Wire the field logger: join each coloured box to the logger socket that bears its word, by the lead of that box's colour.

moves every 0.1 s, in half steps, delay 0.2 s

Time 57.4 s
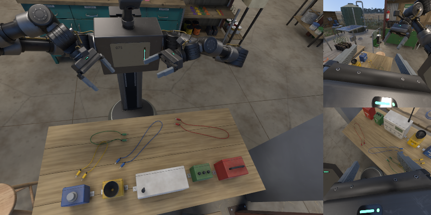C558 R456646364563573474456505410110e353611368 L504628371415511448451523584110e621640419

hold
B500500503
B500500511
B500500522
Le503490510 B500500533
R504500501 L504500501 B500500543
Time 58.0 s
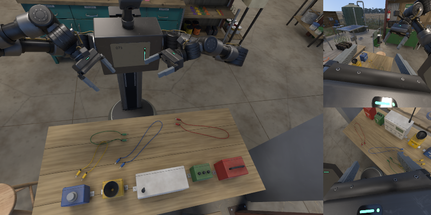C558 R458646364564573476459505409110e356611365 L506628372417511445449523583110e622640424

Le504484515 B500500553
L503500502 B500500561
R502500501 Le501486513 B500500567
B500500572
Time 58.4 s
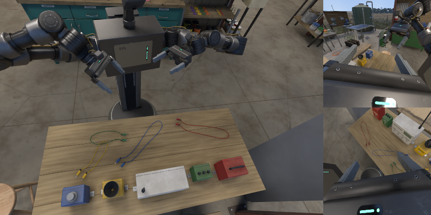C558 R474646364567573485473505404110e372610349 L520628378426511433437523574110e626637450

B500500577
Le499488509 B500500581
B500500582
L500498503 B500500581
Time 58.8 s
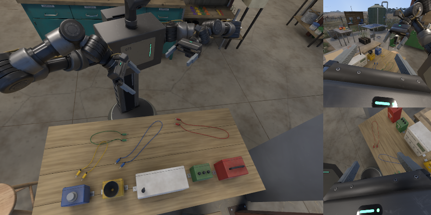C558 R496646367568573501495505400110e400610330 L538628392443511419422523558110e625636487

B500500579
B500500576
B500500569
B500500564
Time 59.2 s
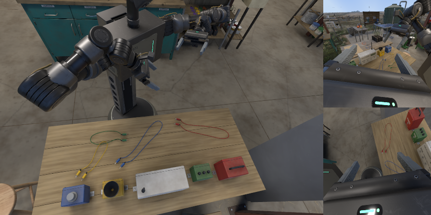C558 R517646376566573516518505402110e433610318 L552628410463511408411523539110e615635523

Le503508492 B500500556
L498500499 B500500548
Le506512492 B500500538
Le507516490 B500500527
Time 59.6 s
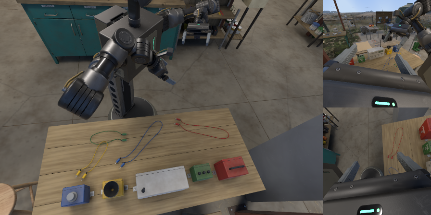C558 R531646386562573527535505406110e458610314 L560628425479511403405523523110e603636546

B500500516
R497498498 L498500496e511520481
hold
hold
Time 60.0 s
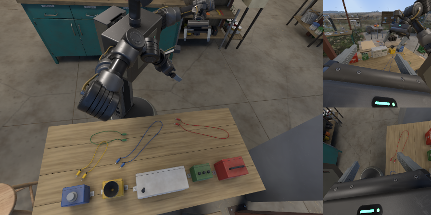C558 R535646389561573531540505409110e466610314 L562628430485511402404523517110e600639551

hold
hold
hold
R500502500
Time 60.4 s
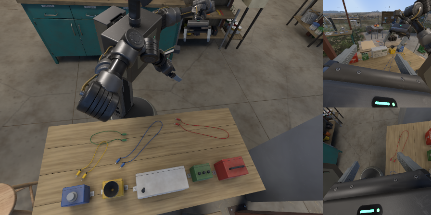C558 R535646389561573531540505408110e466610314 L562628430485511402404523517110e601640550

R501506496502498501500
R503516492504496501500
R504526488508494503500
R503536485510492503500e480548476
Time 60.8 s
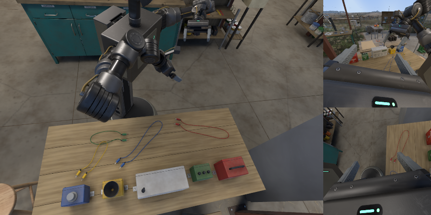C558 R535647388560573533541507409110e465613313 L562628430485511402404523518110e601640550

R506544482515490503500e472556474
R505556476518488503500e463570473
R503564472519488501500e454576474
R499572467520492500500
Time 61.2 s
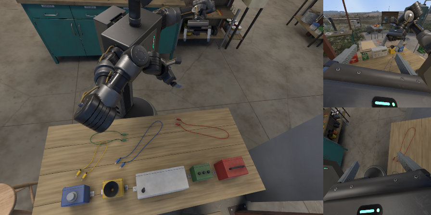C558 R537657385556571544547516413110e460624307 L562628430485511402404523518110e601640550

R494582464521494498500
R488590459522498496500
R483596453522502494500
R473600448519508491500
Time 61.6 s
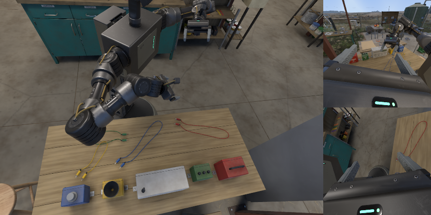C558 R536674377554563556552529419110e447643303 L562628430485511402404523518110e601640550

R462606443514514491500
R448610440510518493500
R434612437504522495500
R421612435497526498500
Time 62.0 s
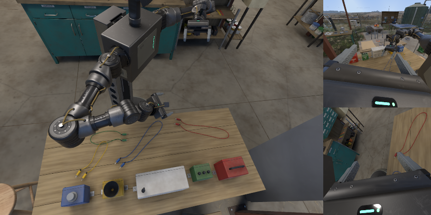C558 R528696365562552558546535419110e424655307 L562628430485511402404523518110e601640550

R407608437490526500500
R392602438485526504500
R382590441481526509500
R374580445476524512500e428448559
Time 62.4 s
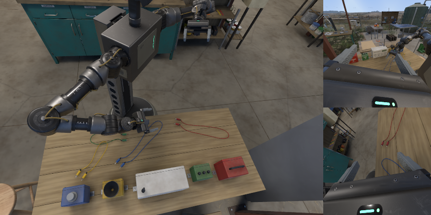C558 R509718352572555543531530410110e402652318 L562628430485511402404523518110e601640550

R372566451474520516500e443440555
R373554457474516518500e456436550
R381540463477512518500e468438544
R395528471478510516500e477444538
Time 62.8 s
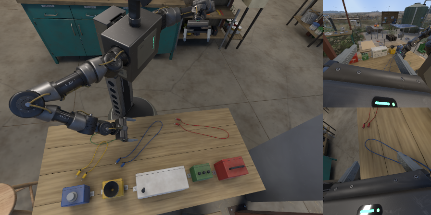C558 R482733341570568521514515402110e389640330 L562628430485511402404523518110e601640550

R409518476481508516500e484450533
R427510481485506514500e492460524
R447506488489504512500e495470516
R472502494e499484509
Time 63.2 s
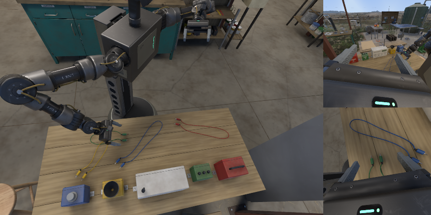C558 R463737336563577507507503400110e386630336 L562628430485511402404523518110e601640550

R491500499
R498500499500500500500
hold
hold
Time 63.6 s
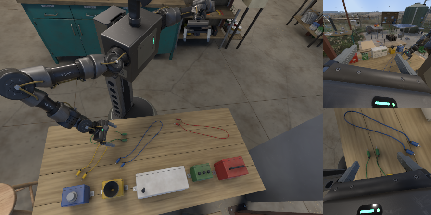C558 R459737335561579504506500400110e385627338 L562628430485511402404523518110e601640550

R510512503500498500460
R523528502499496502460
R535542503499496502460
R540548502500494500500
R538546503500494500500
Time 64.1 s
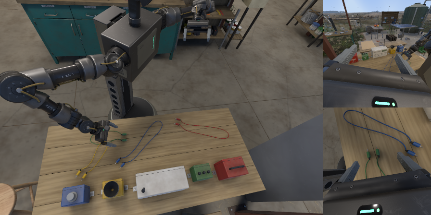C558 R462741335561579505508500400110e388633333 L562628430485511402404523517110e601640550

R530540502
R520530503498498499460
R513520502498498499460
R506510502500498500460
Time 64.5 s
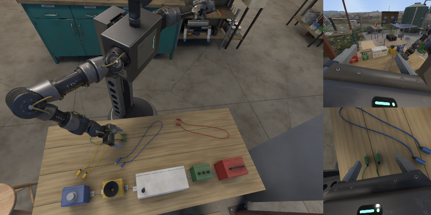C558 R469750336561579507511500401082e394642325 L562628430485511402404523518110e601640550

R500504500500500500471
hold
hold
hold
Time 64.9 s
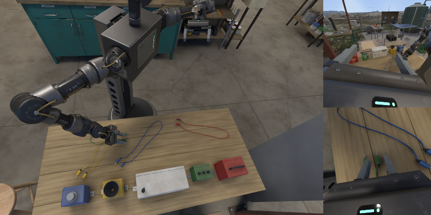C558 R470753336561579507512500401031e395644323 L562628430485511402404523518110e601640550

R500504500500496500500
R502508501500492500500
R502510501
R500510500
R500512500
